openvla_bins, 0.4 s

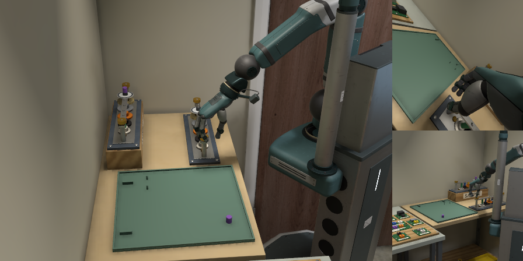R 47 16 1444, 0 87 50, -96 15 -25, 24, tips 15 27 125, 24 66 125, 6 66 126. Base. Camera 1641, 0 -87 -49

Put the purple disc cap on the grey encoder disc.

140 175 67 128 89 106 65 128 128 128 128 128 128 128 128 128 128 128 128
